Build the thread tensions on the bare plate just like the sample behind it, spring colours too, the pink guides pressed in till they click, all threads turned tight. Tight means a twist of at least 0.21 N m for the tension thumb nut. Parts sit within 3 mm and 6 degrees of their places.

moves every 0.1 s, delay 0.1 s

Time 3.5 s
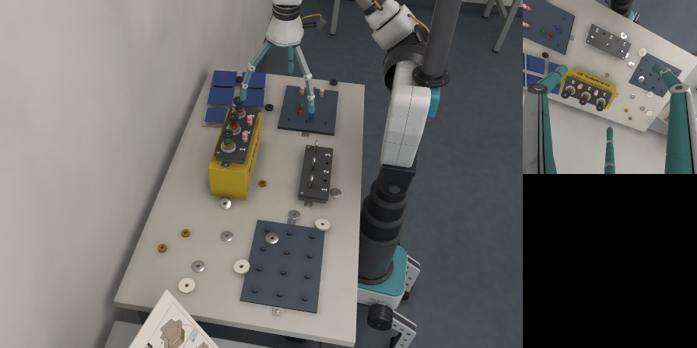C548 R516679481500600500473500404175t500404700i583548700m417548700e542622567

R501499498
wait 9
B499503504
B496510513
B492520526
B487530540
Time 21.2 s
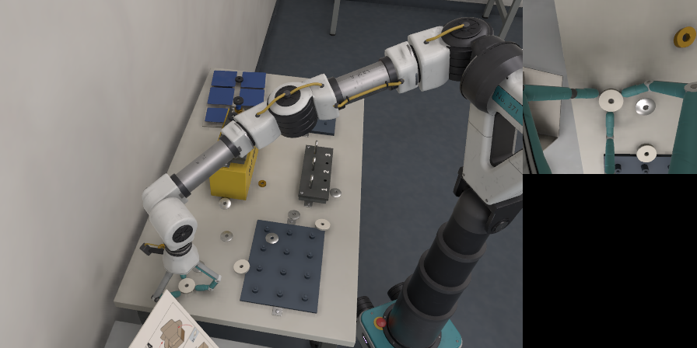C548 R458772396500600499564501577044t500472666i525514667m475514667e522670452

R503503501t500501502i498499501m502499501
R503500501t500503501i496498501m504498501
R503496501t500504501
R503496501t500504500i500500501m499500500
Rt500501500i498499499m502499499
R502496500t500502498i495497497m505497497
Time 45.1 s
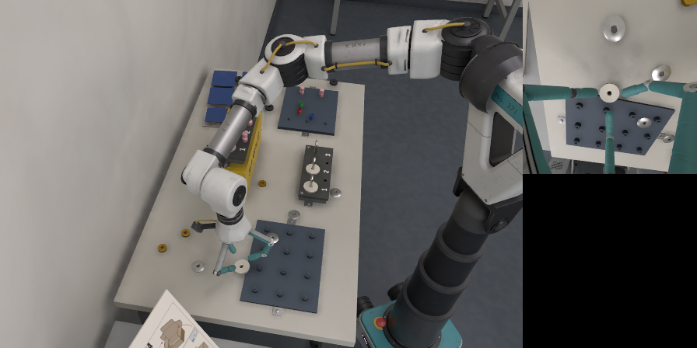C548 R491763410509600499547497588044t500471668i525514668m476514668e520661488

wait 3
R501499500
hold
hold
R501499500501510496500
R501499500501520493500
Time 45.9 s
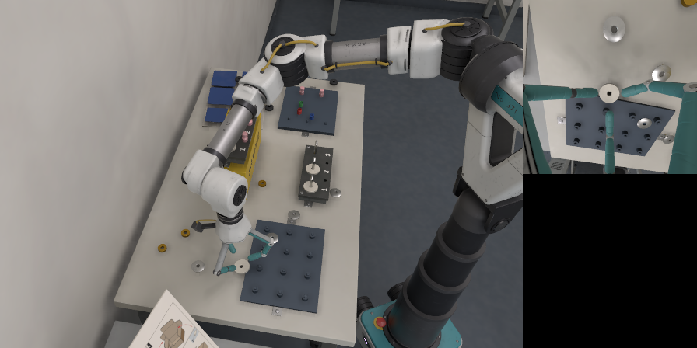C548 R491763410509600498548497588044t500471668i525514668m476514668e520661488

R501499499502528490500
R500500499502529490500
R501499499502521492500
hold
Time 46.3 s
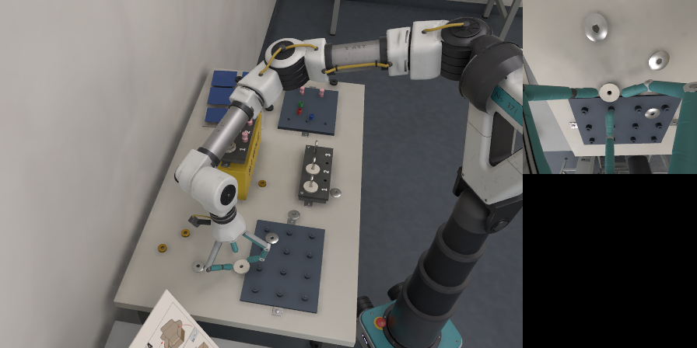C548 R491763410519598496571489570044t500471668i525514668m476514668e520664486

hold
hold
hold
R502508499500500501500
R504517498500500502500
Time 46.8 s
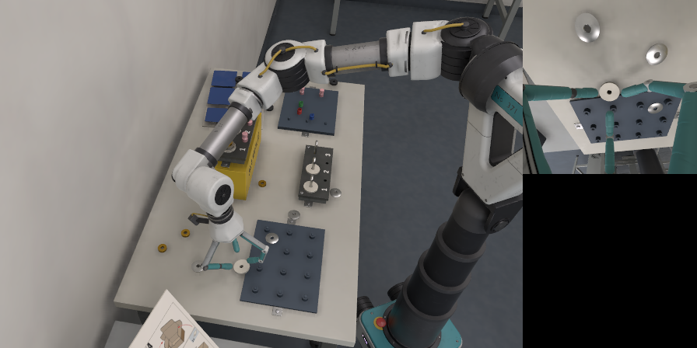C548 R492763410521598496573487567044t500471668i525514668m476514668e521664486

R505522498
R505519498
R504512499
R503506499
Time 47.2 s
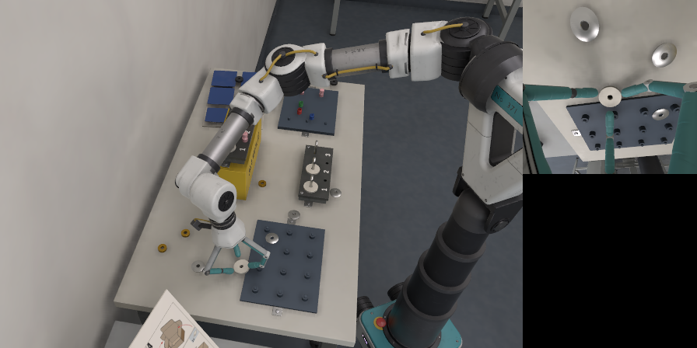C548 R493770410519598496573488567044t500471668i525514668m476514668e521667485

hold
hold
hold
Rt500503500i497499500m503499500
Rt500505500i495498500m505498500
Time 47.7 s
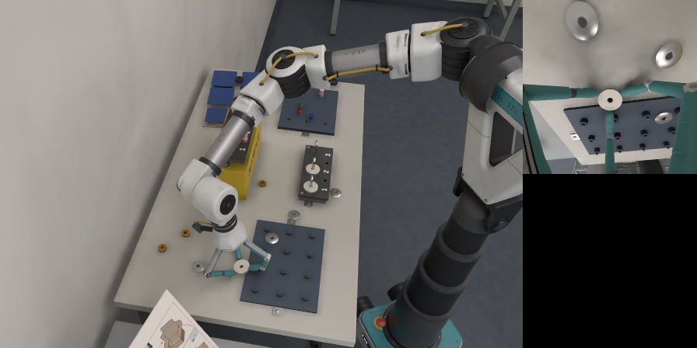C548 R493770410519598496573488567043t500472668i524514668m476514668e521668485

Rt500505500i496497500m505497500
Rt500505500i496497500m504497500
Rt500502499i498498499m502498499
Rt500503497i495498497m504498497
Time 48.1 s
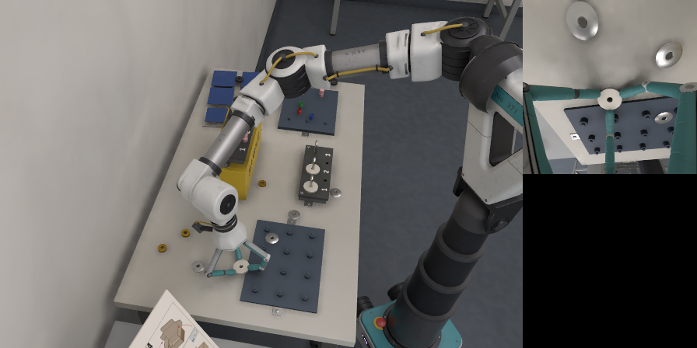C548 R493770410519598496573489567036t500476668i521512668m479512668e521667485

R501498500
R502492500t500502499
R503484502i497498498
R509477512500500501500i497498499m503498499
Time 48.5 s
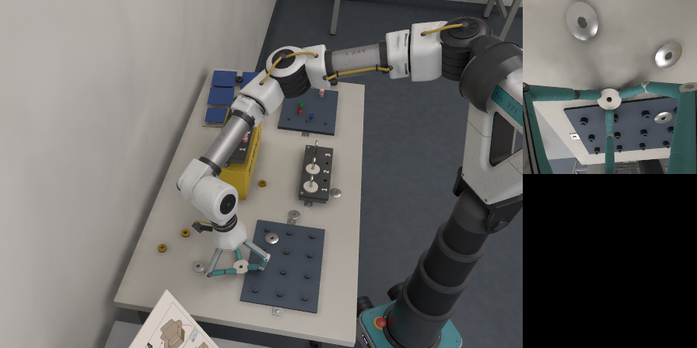C548 R493770410519598496573488567034t500477666i521512667m479512667e521667485

R515473525500499502500e503481534
R524474541500499502500
R529476551500498502500
R534478558500498502500
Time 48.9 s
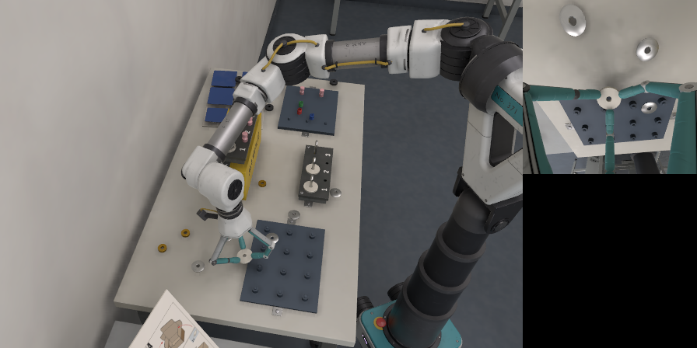C548 R497762418517598496573490568034t500477667i521511667m480512667e523660499

R535480560501497503500
R536480561501497503500
R536482560501497503500
R536483561501498503500
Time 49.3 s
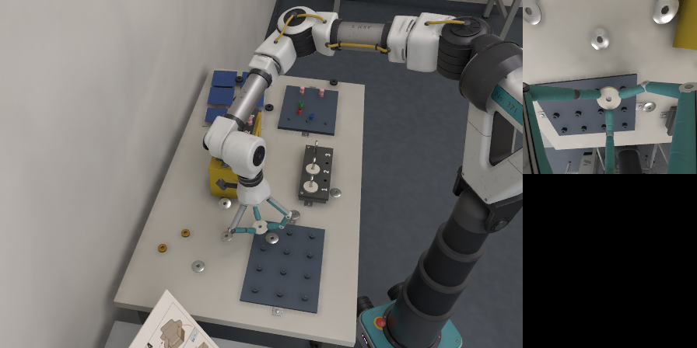C548 R509755440513599497571493570034t500477667i520511667m480512667e532655520

R536484561501498503500t500503498m501498500
R536485561501498503500
R536486561501497502500
R536487561501497502500
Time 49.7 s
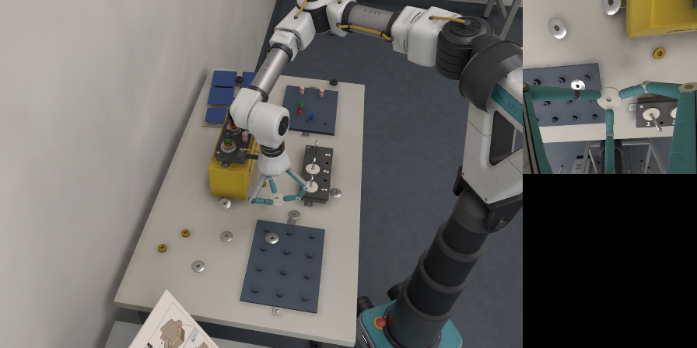C548 R518751457509600497570496572034t500478666i520511667m479511668e547649538

R536488562501497503500
R536489562501497503500
R536490562501497503500
R536491562501498503500
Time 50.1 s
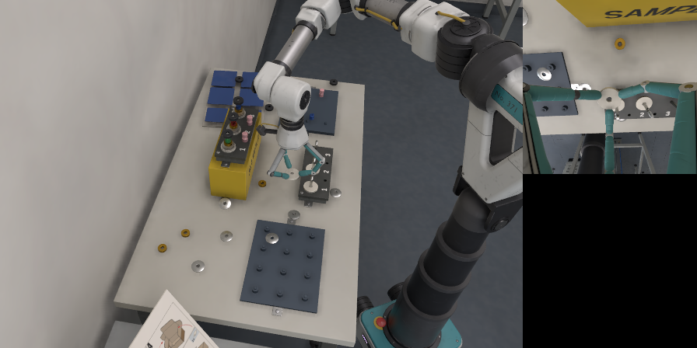C548 R529748477506600498567498574034t500478666i520511667m479511668e568644553

R536493562501498503500e579480532
R536494561502498503500e582481527
R535496558502497503500t500502500m503498499
R529502547
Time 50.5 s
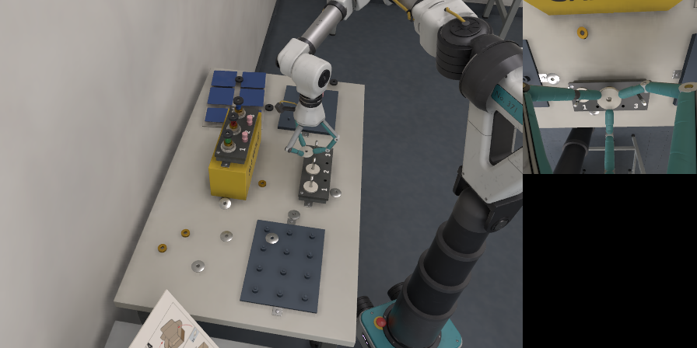C548 R540746497502600499566499575034t500478666i520511667m479511668e592637562

R522508535
R513509519
hold
hold
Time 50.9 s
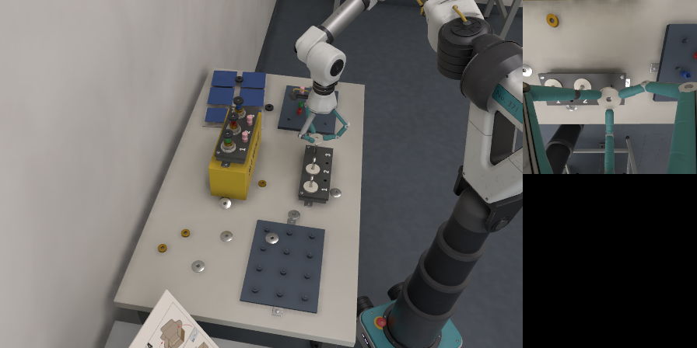C548 R547748508501600500564500576034t500478666i521511667m479511668e602634563

R501500500
R501499500500500501500
hold
hold
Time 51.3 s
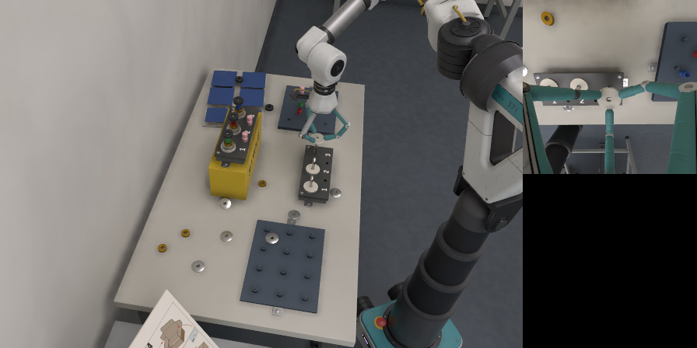C548 R547748509500600500564500576034t500478666i521511667m479511668e603634563

hold
R501504498
R501509498
R501513499
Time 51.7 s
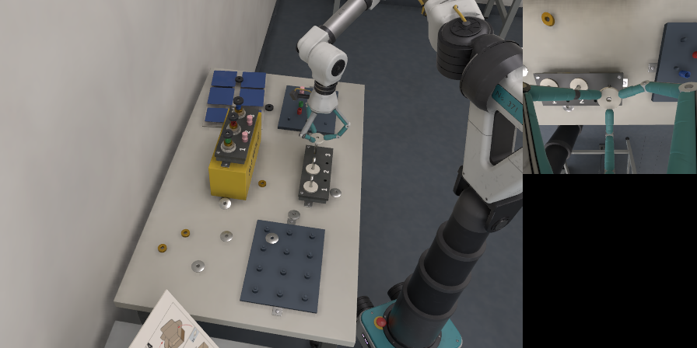C548 R547749509500600500564500576034t500478666i521511667m479511668e603634563

R500516499
R500524499
R500531499t500502499i498499499m502498498
R501532499
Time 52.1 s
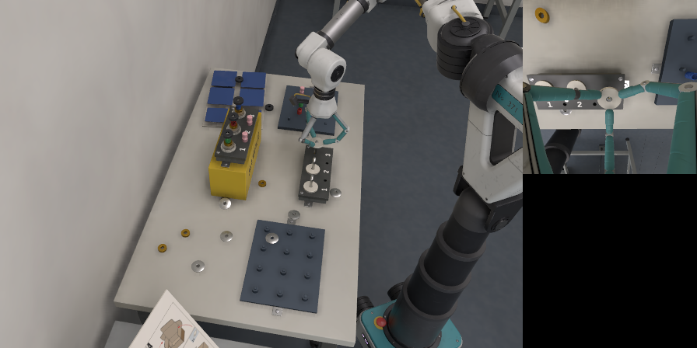C548 R547757508500600500564500576033t500478666i520511667m479511668e598635563

R501527499
R501516499
R501508499
hold
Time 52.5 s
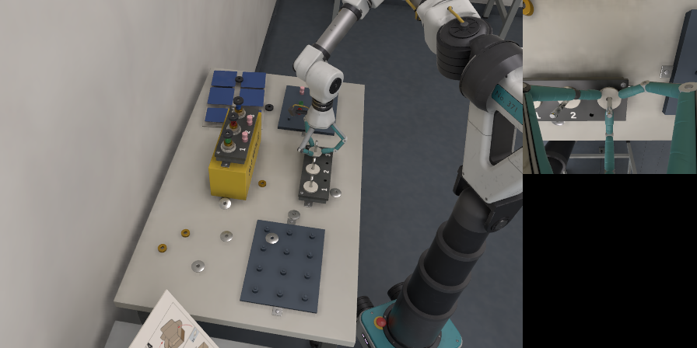C548 R547763509500600500564500576033t500478666i520511667m479511667e593637562

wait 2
Rt500501500i499499500m501499500
Rt500500501i500500501m501500500
Rt500499500i501500500m499501500
Rt500498500i502501500m498501500
Rt500497500i503502500m497501500
Rt500496501m498501500
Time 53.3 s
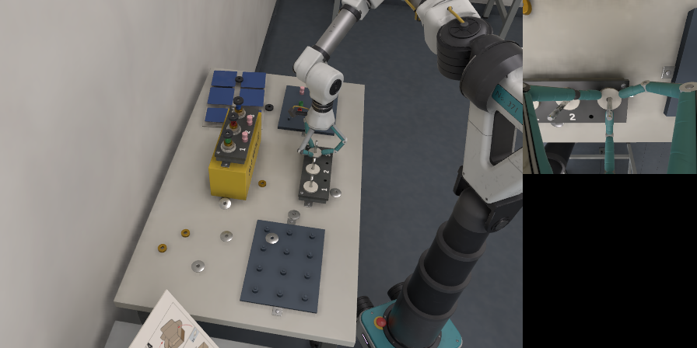C548 R547764509500600500564500576036t500477665i522512667m478512667e593637562

hold
hold
R501490498500499500500
R500475496t500499500m500501500e516497503
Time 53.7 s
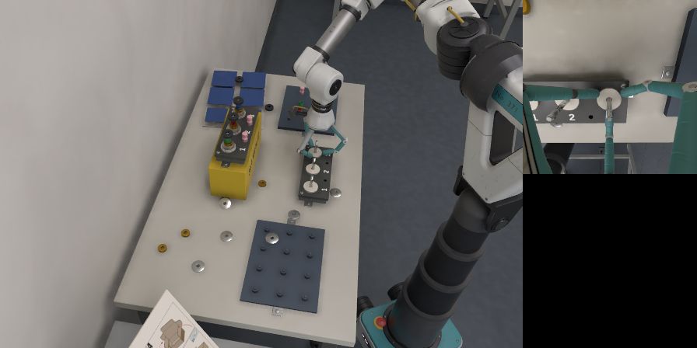C548 R547764509500600500564500577041t500474666i524513667m476513667e593637562

R497462489500496500500t500499501e517496503
R491456477500491500500t500499501e505500501
R485462462500484500500t500499501e482506496
R477473447500478500500
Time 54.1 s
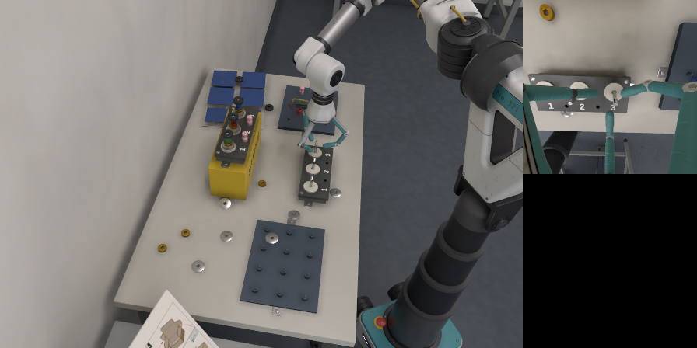C548 R543751501500600500556500583042t500472667i524513667m476513667e595637562

R473485437500474500500
R470493431500472500500
R470499430500471500500
R470503429500471500500
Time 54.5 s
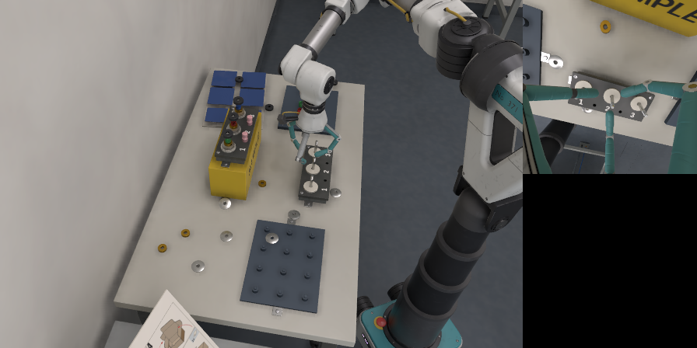C548 R535748483500600500532500595042t500472668i524513667m476513667e573642556

R470507430500471500500
R471510430500472500500e431517451
R472513431500472500500
R472515431500472501500
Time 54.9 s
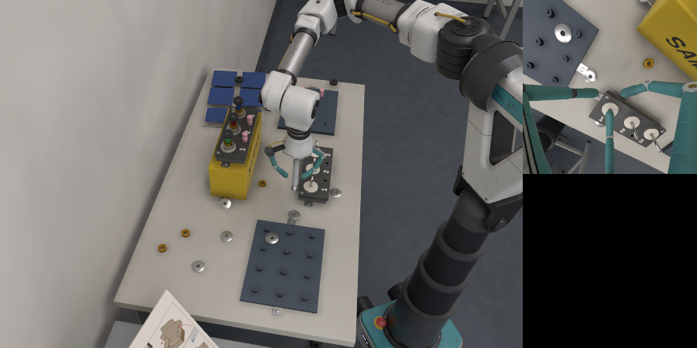C548 R525752461501600500501500600042t500472668i524513667m476513667e549649540

R472516431500472501500
R472517432500472501500
R475518439499475501500
R480521452499480501500
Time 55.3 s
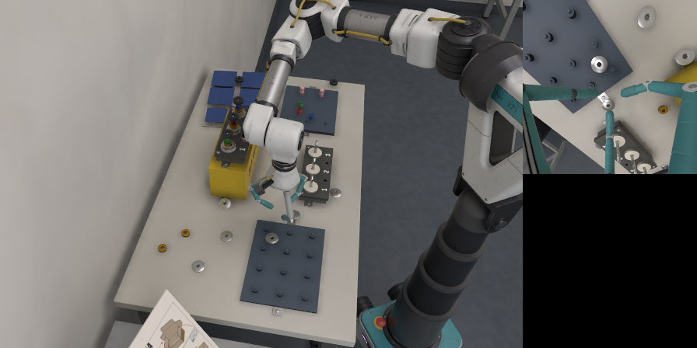C548 R514758438501600501468500595042t500472668i524513667m476513667e533654521

R487519468499486501500
R494513483
hold
hold
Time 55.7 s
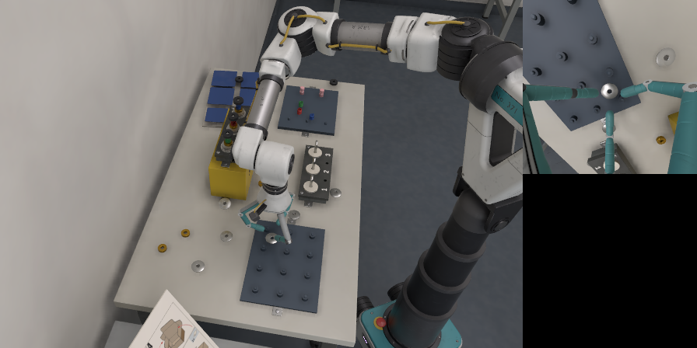C548 R512763432500600500459500591042t500472668i524513667m476513667e529657513

hold
hold
R501506500t500502499i498499499m502499499
R501512500t500504498i496498498m504498498
R501518500t500501500i499499500m501500500
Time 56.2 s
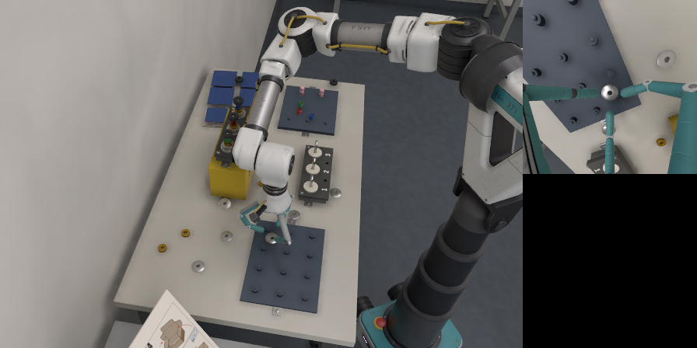C548 R512764432500600500459500591040t500473667i523513667m477513667e529658513

R501519499i501501501
R502516499e499504496
R502512500m499500501e499503496
R501507500
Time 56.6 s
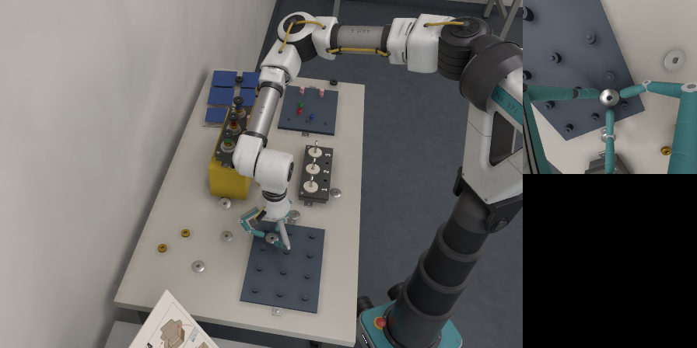C548 R512770432500600500459500591039t500474667i523513667m478513667e528660511

hold
hold
hold
R501500500t500504501i496498500m504498500
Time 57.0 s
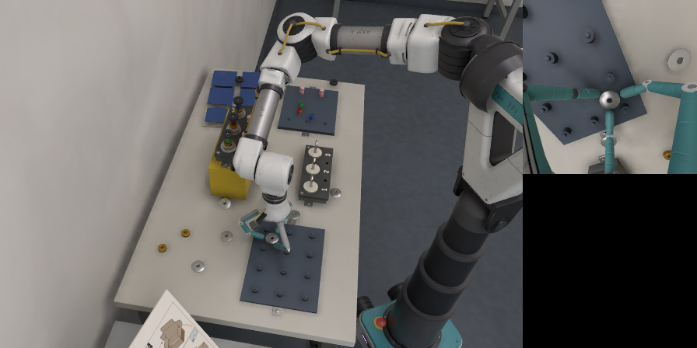C548 R512771432500600500459500591039t500474667i523513667m477513667e528660511

hold
Rt500504501i496497500m504498500
Rt500504500i496497500m504498500
Rt500504500i496498500m504498500
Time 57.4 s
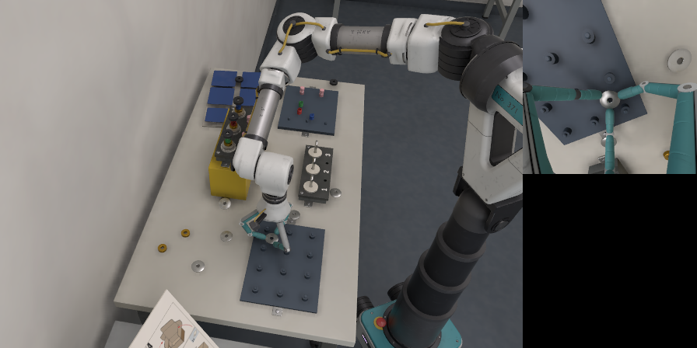C548 R512771432500600500459500591029t500480667i518510667m482511668e528660511

Rt500500501i499500500m501500500
Rt500502499i496498498m504498498
Rt500503498i495497497m505497497
R502497501
R502490501
R506481506500505500500
R511470513500511500500t500503498i494497497m506497497
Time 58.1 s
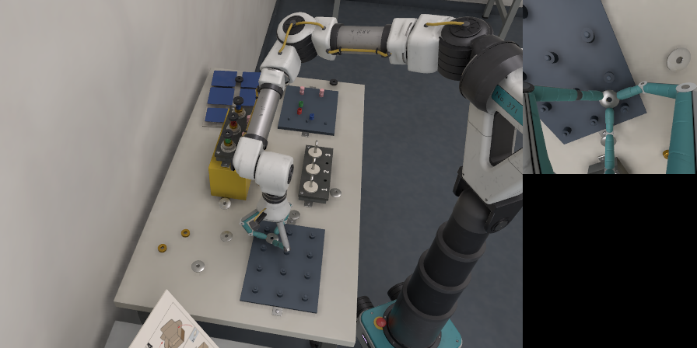C548 R512769432500600500460500592027t500481666i518510667m482510667e529659512

R519465525500521500500t500504498
R527464536500529500500t500505498i493496497m507496497
R532466545500535500500
R536468550501538499500
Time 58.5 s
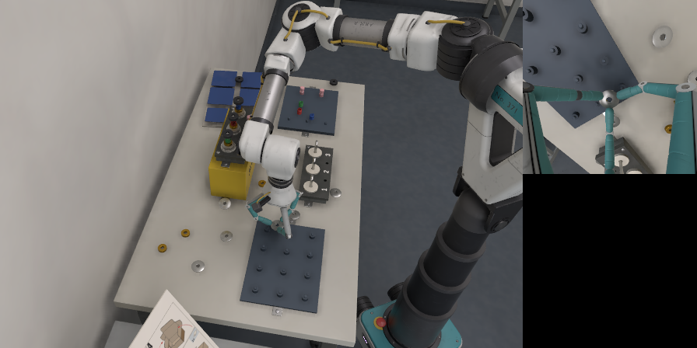C548 R517759440499600499481501598027t500481666i517510667m482510667e535654524

R537471551501540499500
R538473552501542499500
R539477552500542499500
R539481552500542499500
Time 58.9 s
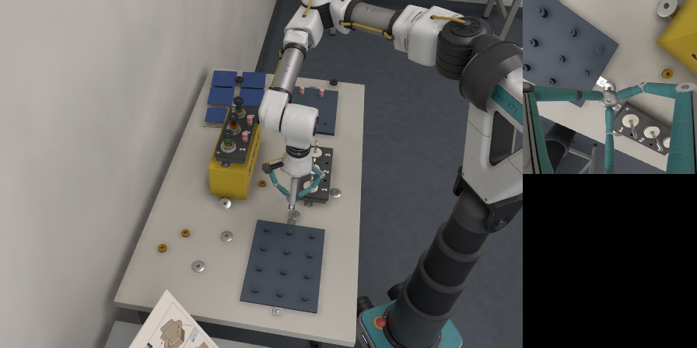C548 R529750457500600500525500597027t500481666i517509667m482510667e550649541

R534488545500537499500
R527498535501529500500
R517505522501518500500
R510506511501510500500
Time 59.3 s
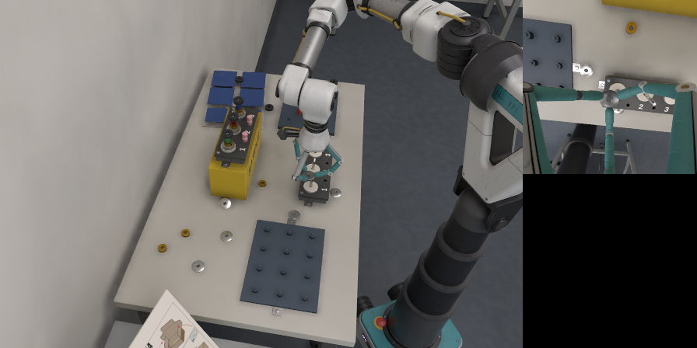C548 R539747471500600499560501580027t500481666i517509667m482510667e564645551

hold
hold
hold
hold
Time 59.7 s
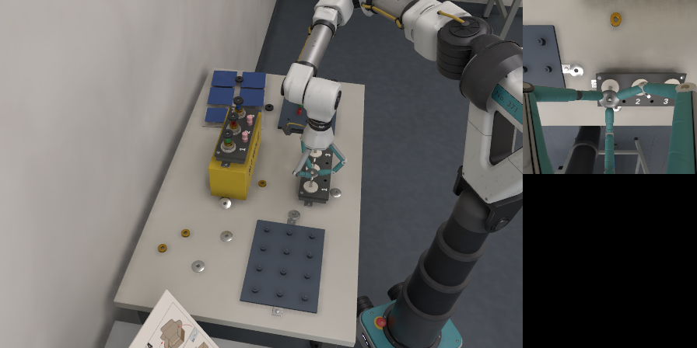C548 R540749473500600500565500576027t500481666i517509667m482510667e566645552

R501503500
R502508500
R502512500
R502515499
R501521499
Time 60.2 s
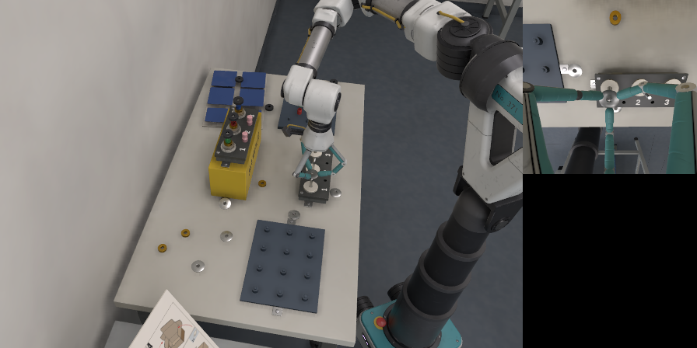C548 R540751473500600500565500576027t500481666i517509667m482510667e565646551

R502527499
R502528499
R501525500
R501515499
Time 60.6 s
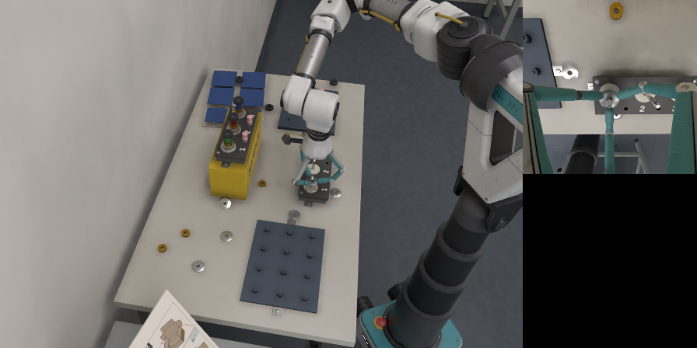C548 R540761473500600500564500576027t500481666i517510667m482510667e562648549

hold
hold
hold
hold
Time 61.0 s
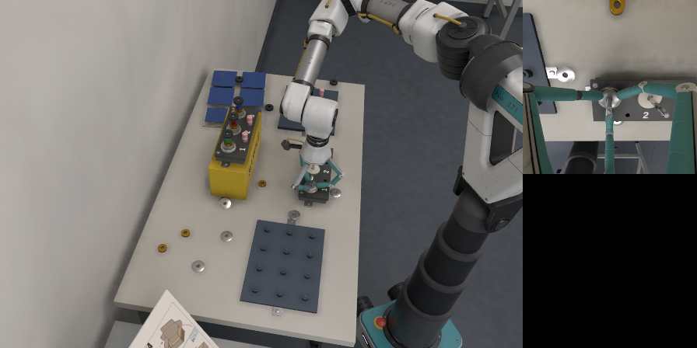C548 R540763473500600500564500576027t500481666i517510667m482510667e561649549

Rt500503499i497498499m504498499
Rt500499500i499500500m501500500
Ri501500500m499500500
Rt500498500i502501500m498501500
Rt500497500i503502500m497502500
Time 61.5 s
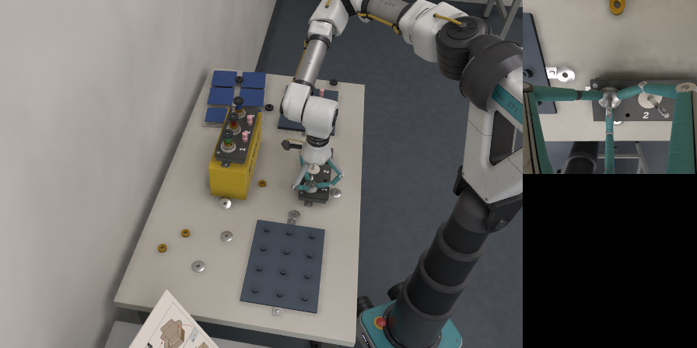C548 R540763473500600500564500576029t500480666i518510667m482510667e561649549

Rt500495500i504503500m496503500
Rt500496501
Rt500497501
R501491499
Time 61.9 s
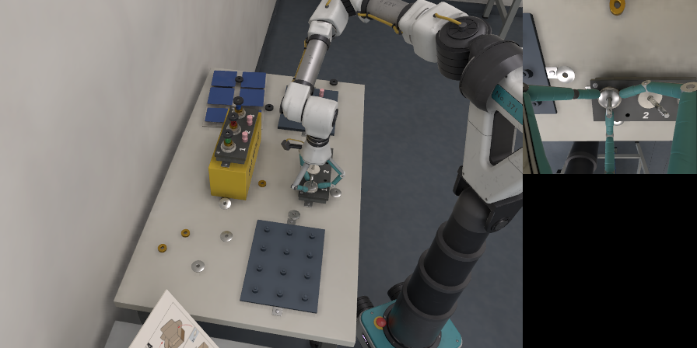C548 R540763473500600500564500576038t500475667i522513667m478513667e561649549

R499475498500499500500
R491463493500498500500
R480458485500495500500e495490498
R466465475500492500500
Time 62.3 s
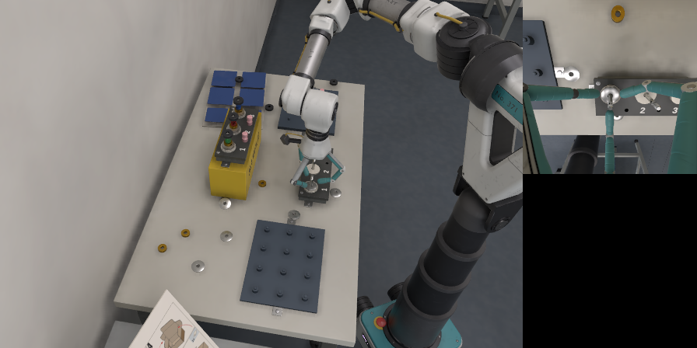C548 R538754472500600500563500578039t500474667i522513667m478513667e562647550

R452474466500490500500
R443484461500488500500
R439488458500488500500
R438492457500487500500e455505458
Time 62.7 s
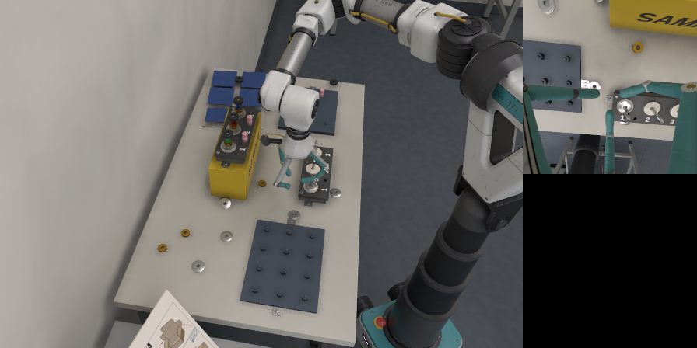C548 R519747459500600500552500586039t500474667i522513667m478513667e549648540

R438495457500487500500
R439504458500487501500
R441516459500488501500
R444527461500488501500
